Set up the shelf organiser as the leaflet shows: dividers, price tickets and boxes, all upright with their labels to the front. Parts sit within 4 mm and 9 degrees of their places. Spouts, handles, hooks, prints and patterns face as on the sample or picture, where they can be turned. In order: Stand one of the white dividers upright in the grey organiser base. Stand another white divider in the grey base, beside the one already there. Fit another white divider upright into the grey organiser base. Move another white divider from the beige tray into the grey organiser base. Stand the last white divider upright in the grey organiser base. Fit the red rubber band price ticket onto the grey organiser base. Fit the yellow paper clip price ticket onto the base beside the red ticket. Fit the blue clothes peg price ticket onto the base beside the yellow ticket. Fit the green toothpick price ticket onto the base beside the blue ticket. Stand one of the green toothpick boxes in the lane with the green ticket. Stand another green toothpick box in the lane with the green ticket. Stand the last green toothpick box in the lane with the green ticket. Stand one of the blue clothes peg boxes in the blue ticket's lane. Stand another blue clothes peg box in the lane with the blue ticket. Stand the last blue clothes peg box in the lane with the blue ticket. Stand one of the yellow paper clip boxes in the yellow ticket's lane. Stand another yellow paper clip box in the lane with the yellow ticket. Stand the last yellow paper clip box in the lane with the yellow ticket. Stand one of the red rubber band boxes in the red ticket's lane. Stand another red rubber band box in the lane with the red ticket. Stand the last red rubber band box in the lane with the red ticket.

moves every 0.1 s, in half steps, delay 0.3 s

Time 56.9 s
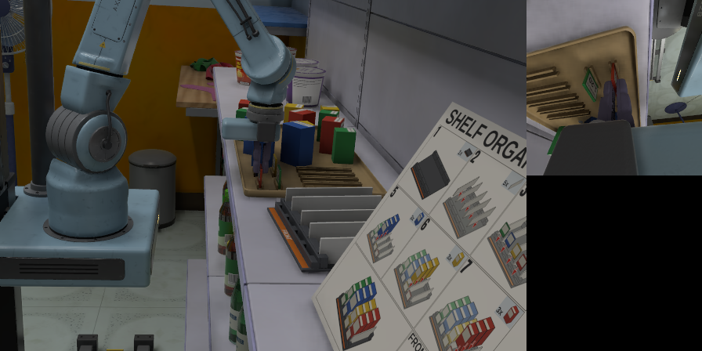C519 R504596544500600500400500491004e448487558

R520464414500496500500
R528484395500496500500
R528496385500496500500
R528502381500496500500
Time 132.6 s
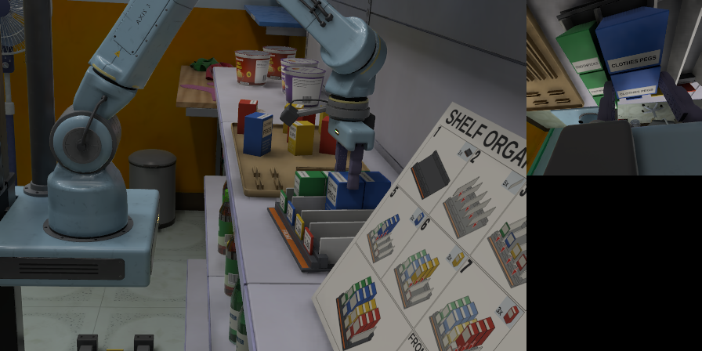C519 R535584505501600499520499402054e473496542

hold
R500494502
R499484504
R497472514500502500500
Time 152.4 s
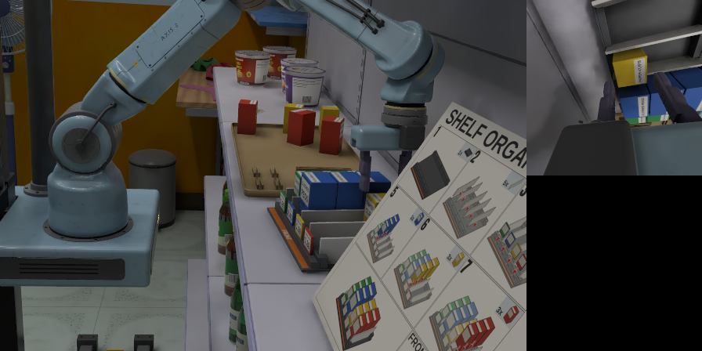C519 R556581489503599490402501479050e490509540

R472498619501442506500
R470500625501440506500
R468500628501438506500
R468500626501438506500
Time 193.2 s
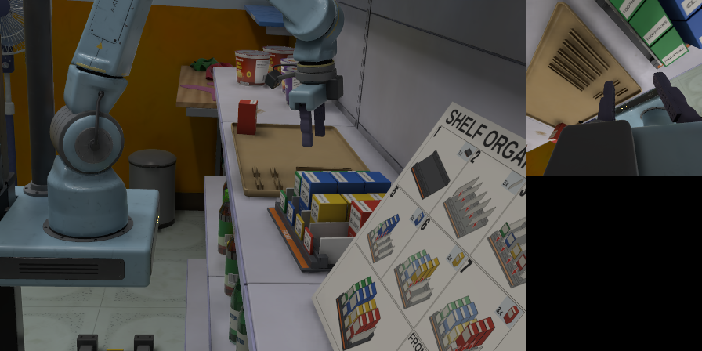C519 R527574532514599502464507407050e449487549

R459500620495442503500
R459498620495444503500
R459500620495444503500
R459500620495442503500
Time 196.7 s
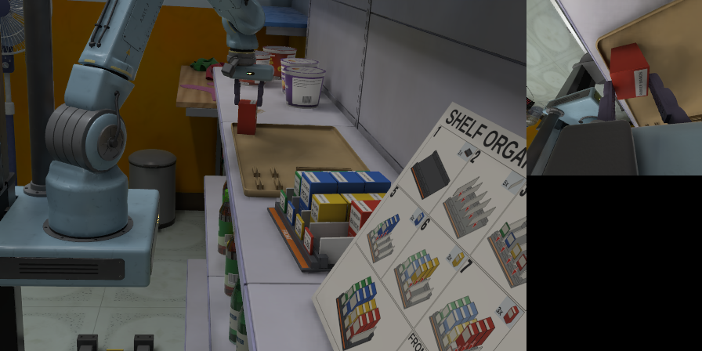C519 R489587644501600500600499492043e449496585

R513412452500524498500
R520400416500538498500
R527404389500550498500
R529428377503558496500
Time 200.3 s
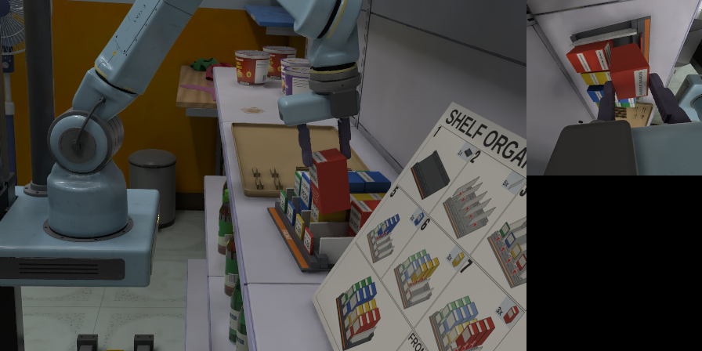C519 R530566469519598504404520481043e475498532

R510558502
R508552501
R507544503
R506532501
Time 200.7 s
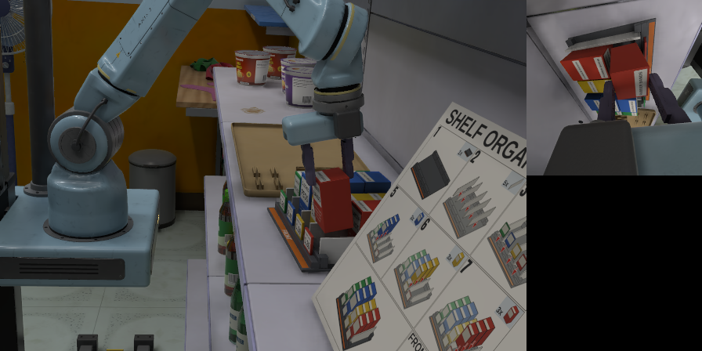C519 R532575469518598503404519480043e478500532

R502522500
R500510500
hold
R500500500
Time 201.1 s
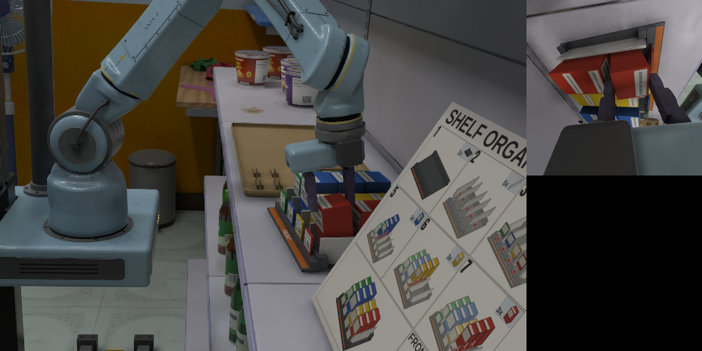C519 R534583470519598503404519480043e482503531

hold
R500500500500500500507
hold
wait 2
R502500500
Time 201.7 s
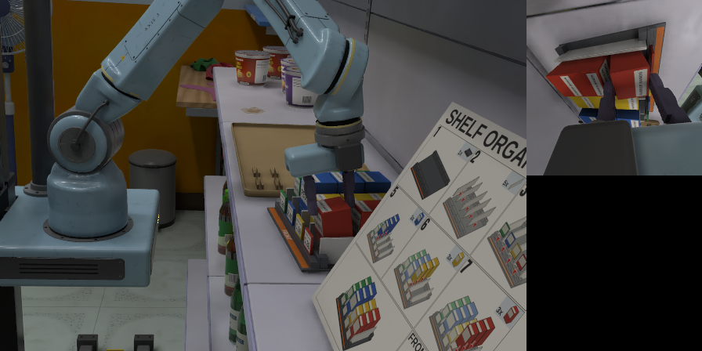C519 R534584470519598503404519480044e483503531

R508498501
R514494503
R511484504
R501470504
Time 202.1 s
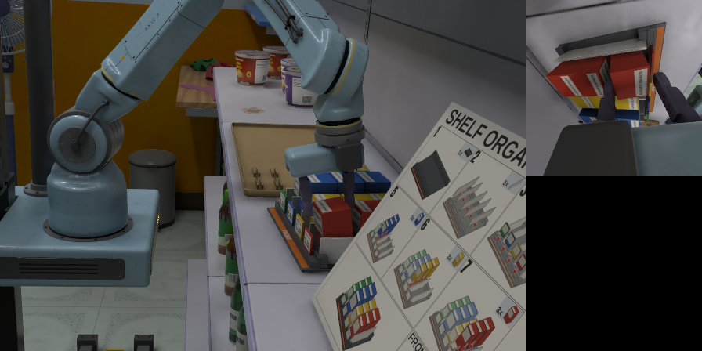C519 R534584470519598503404519480050e483503531

R479444512500500502500
R457424524499500506522e450462529
R431416544498500510500e423450542
R415422561498500512500e400444544
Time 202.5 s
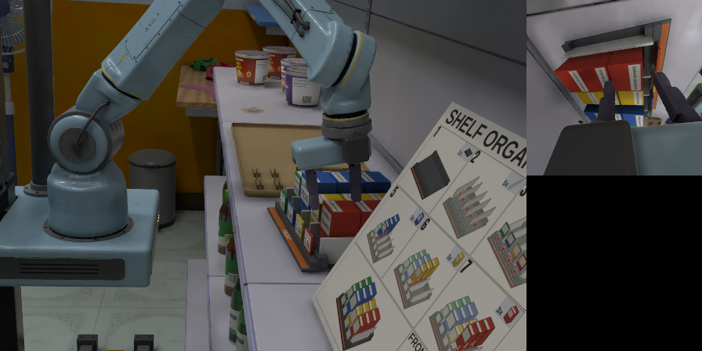C519 R535581470519598503404519480050e482503532

R413448575497500514500
R419472584499500514500
R432490589499500514500
R443498587498500512500
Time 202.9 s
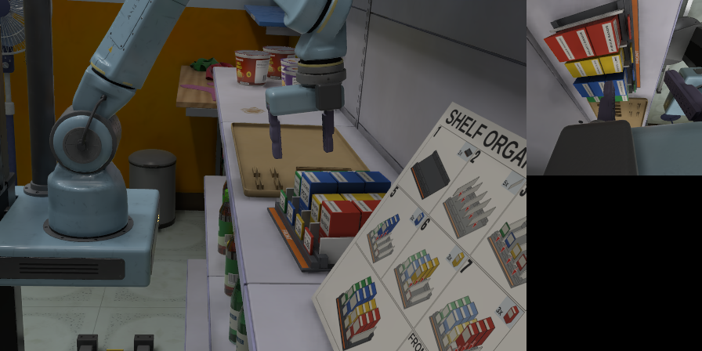C519 R522564479513599501403513480070e466492540

R460502572498500510500
R479502549499500508500
R493500525
R496500511
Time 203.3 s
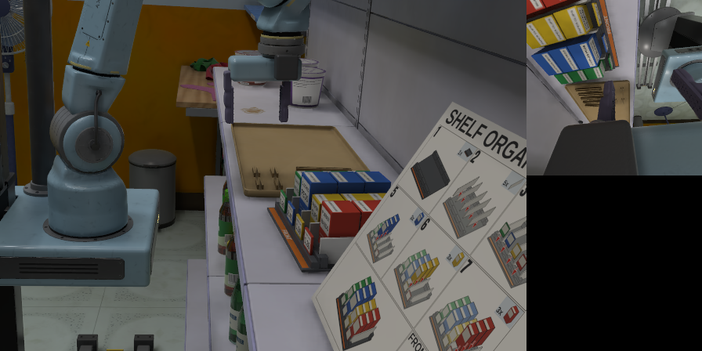C519 R507560497504600500402504481072e442484543

hold
hold
hold
hold
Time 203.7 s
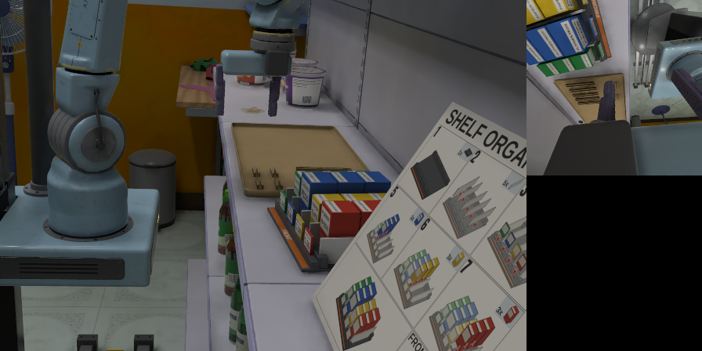C519 R504561504500600499402500481072e435483540

hold
hold
hold
hold
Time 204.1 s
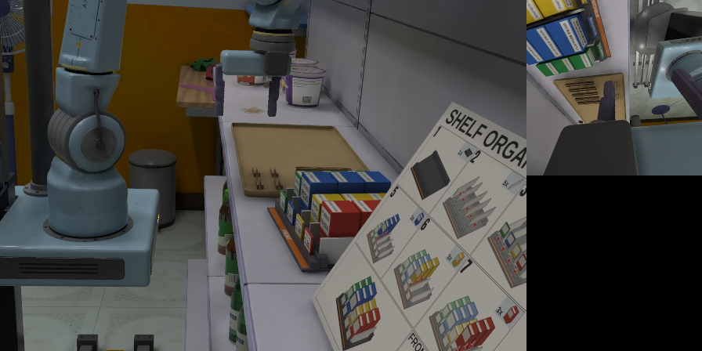C519 R504561504500600499402500481072e435483540

hold
hold
hold
hold
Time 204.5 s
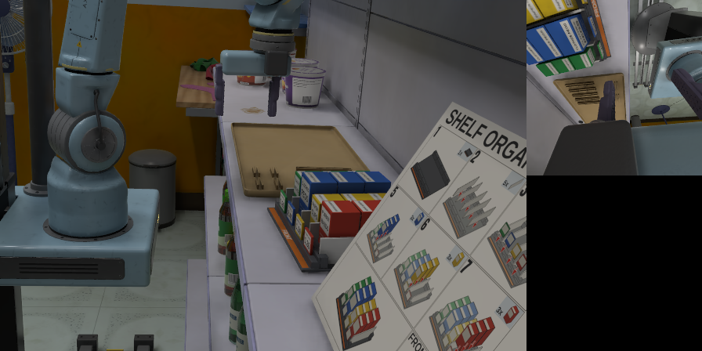C519 R504561504500600499402500481072e435483540

done
